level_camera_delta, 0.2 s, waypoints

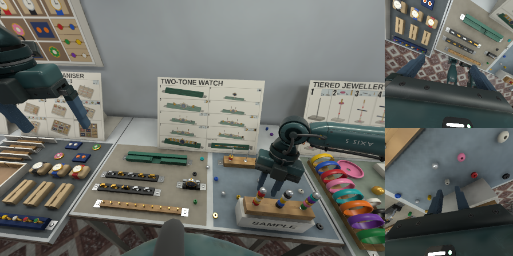R 231 443 234, -10 97 -23, 91 -1 -42, 29. L -300 204 257, 0 100 1, 99 0 11, 110. Base. Camera 493, 0 64 77, 100 0 0

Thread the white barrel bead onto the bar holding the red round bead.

R500513500 B500500500
